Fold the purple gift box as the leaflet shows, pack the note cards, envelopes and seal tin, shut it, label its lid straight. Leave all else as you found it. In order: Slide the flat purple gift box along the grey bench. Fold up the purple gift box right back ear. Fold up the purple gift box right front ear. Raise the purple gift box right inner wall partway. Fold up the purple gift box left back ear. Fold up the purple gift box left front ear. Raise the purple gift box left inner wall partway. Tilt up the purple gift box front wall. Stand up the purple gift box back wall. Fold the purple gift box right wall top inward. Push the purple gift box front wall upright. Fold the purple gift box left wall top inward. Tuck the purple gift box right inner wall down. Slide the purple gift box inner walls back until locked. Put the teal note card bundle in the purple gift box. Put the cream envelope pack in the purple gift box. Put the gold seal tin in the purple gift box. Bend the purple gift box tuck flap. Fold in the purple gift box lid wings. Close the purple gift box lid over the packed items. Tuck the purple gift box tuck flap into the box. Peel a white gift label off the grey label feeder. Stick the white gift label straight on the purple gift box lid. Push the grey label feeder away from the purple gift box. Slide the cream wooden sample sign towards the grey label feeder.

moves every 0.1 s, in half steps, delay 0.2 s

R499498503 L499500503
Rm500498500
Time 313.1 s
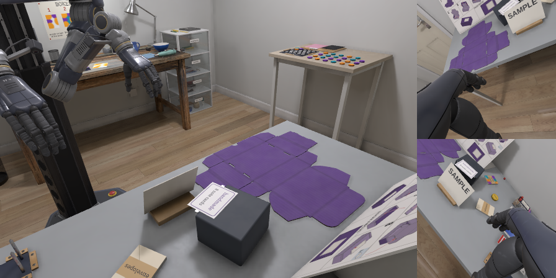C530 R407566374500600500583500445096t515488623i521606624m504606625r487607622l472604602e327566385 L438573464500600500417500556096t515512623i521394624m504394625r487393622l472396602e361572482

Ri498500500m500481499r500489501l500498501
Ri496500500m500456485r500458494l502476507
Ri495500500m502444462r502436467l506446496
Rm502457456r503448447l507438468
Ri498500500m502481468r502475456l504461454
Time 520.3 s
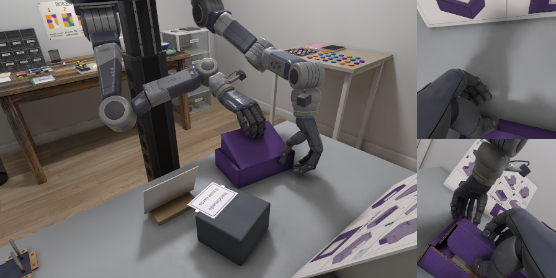C530 R528593419526591468552458426039t515519624i521573625m504574625r488571622l473572609e428578429 L550607397445584500424450541029t516474624i521431625m504430625r488430621l472428609e543553487

R497510503503502501500
R497508503504502505500
R498504505507500506500t501498500i500505501m500505501r500505500l500505500 Lt498506501
R496504506507502508500t500496500i500506500m500507500r500506500
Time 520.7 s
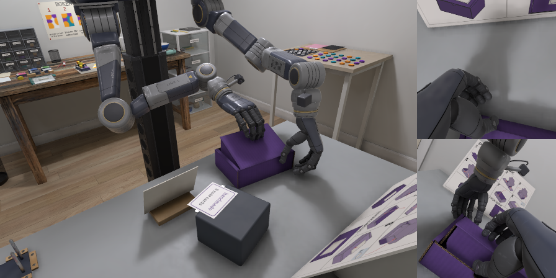C530 R527596421528590466551456426042t515517624i521574625m504574625r488575622l473577609e427580430 L550607397445584500424450541029t516475624i521431625m504430625r488430621l472428609e543553487

R496504506509502507500m500507500l500505500
R496504506512504508500t500496500m500503500
R494502507513506510500
R495502509513506512500t500499500
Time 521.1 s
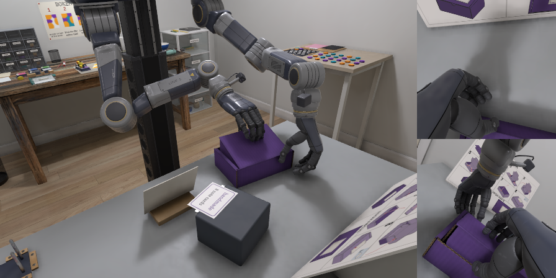C530 R527597422523593472553464423052t515514624i521580625m504581625r488580622l473582609e430579430 L550607397445584500424450542033t514478625i521431625m504430625r488430621l472428609e543553487

R494504507514506514500t500499500i500501500m499500500r500503500l500502500 Lt500499500
R492504507516506513500 Lt501496499
R492504507515506511500r500502500
R494504507517502510500m500498500e517488493
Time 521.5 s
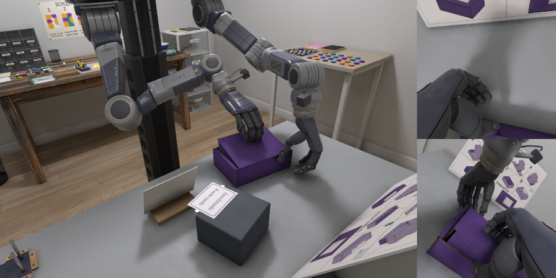C530 R526597423514597479552475418055t515512624i521581625m504583625r488581622l473583609e433578430 L550607397445584500424450542035t514480625i521431625m504430625r488430621l472428609e543553487

R497506508518500512500m500497500
R496506506520500511500m500496500
R496506506517500510500
R498508505511500506500m501496500
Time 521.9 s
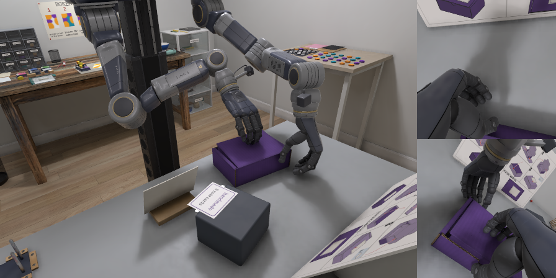C530 R524598425504600493552492415057t515511624i521582625m504584625r487583622l473585609e437575429 L550607397445584500424450542031t515476624i521431625m504430625r488430621l472428609e543554487

R497510503m501496500
hold
hold
R499504503
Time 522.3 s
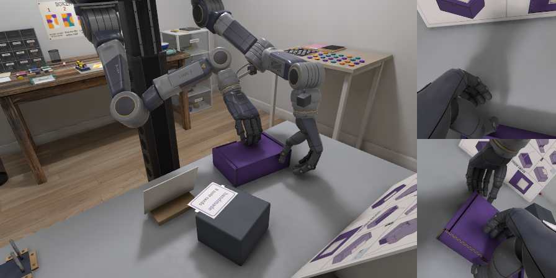C530 R524600426501600500552499414055t515511624i521582625m504582625r487583622l473585609e438575429 L550607397445584500424450542030t515476624i521431625m504430625r488430621l472428609e543554487

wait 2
R501482497m500499500 L515486494
R500462494t500503500i500497500m500497500r500497500l500497500 L535472490
R487452488499492498500t500505500m499500500 L546452501
R469452487497484497500t501510499i500495500m500499500 L550438521e527466508
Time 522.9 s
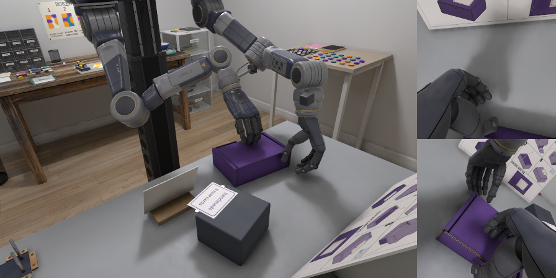C530 R524596425500600500552500414054t515512624i521582625m504580625r488582622l473584609e439574428 L554604396445584500424450542030t515476624i521431625m504430625r488430621l472428609e543550485

R445456488496476495500t500502500i500499500e442504480 L548430534e537472522
R426460489496466495500t500498500e418512484 L542432539499502498500t500505500i500495500m500495500r500495500l500495500
R417462486493462494500e407518495 L527446539494512496500t500510500i500490500m500490500r500490500l500490500
R416462484493462494500e407518505 L510464535490522491500l501492500
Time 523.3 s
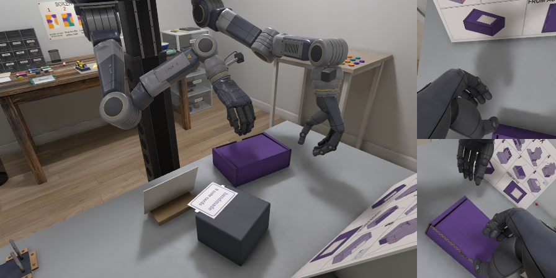C530 R516588422503600498563497423046t515518624i521578625m504579625r488580622l473582609e432574425 L563592401445584500424451542031t515476624i521431625m504430625r488430621l472428609e548545487

R417462486495464493500e410516513 L499478535488528487500l501495500
R419464487495464493500e414512518 L495482535488532486500l500498500
R426466487494466496500e423508518 L492484538488534486500
R435470488494470496500e438502519 L488484539487532484500
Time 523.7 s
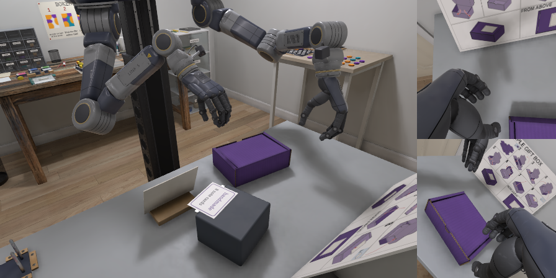C530 R496579419510599495584489447050t515514624i521579625m504579625r488580622l473582609e407579427 L566585409453588502430462560050t515486624i521421625m504421625r488420621l473418609e556550499

R461482494497482497500 L488486539487532484500
L488486539488532486500
L490486539488534486500
L490486539488534486500
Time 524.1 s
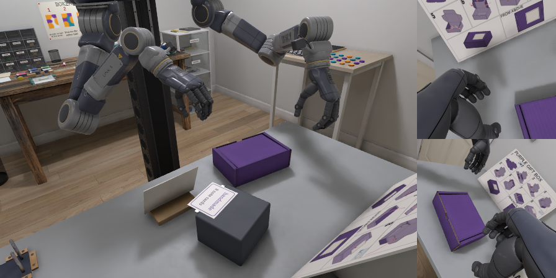C530 R487574417514599494590485460050t515514624i521579625m504579625r488580622l473582609e398579430 L564582416464593503442475577050t515486624i521421625m504421625r488420621l472418609e558554507

L488486539486532486500
L486486540486532486500
L486486540488532486500
L488486539488532486500e502512542
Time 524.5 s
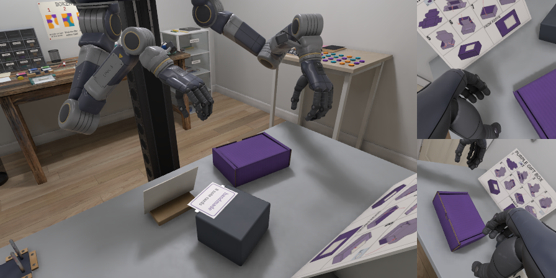C530 R487574417513599494590486460050t515514624i521579625m504579625r488580622l473582609e399579430 L562579426477597501464491593050t515486624i521421625m504421625r488420621l472418609e559561520

L488486539488534486500
L490486539488534486500
L488486539488532486500
L489486541488532486500
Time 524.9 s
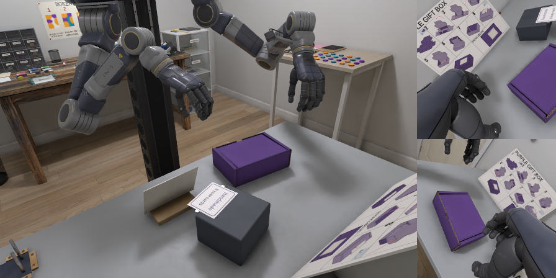C530 R487574417513599494590486460050t515514624i521579625m504579625r488580622l473582609e399579430 L560576433487599496485502599050t515486624i521421625m504421625r488420621l472418609e559564527

L489486541488532486500
L489488537488530487500
L492492523493520492500
hold
